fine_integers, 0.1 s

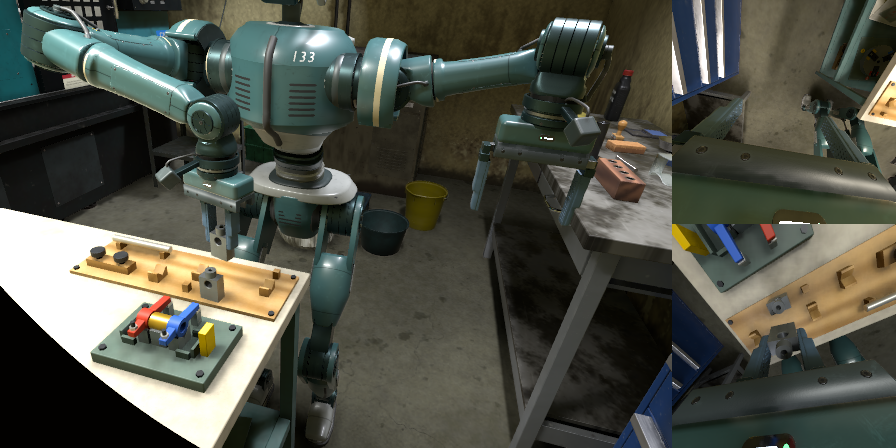R 379 10 115, 0 0 -100, -24 -97 0, 36. L 356 468 252, 0 0 -100, 0 -100 0, 110. Base. Camera 936 335 488, -86 -19 -47, -26 96 7
37881,975,11472,31186,-3783,70,3576,35647,46783,25180,-31412,1,-6,11000,0,0,0

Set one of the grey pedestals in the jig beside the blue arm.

41434,1770,13672,30278,-8349,69,2982,35663,46794,25160,-31413,2,-3,11000,-14,-7,0
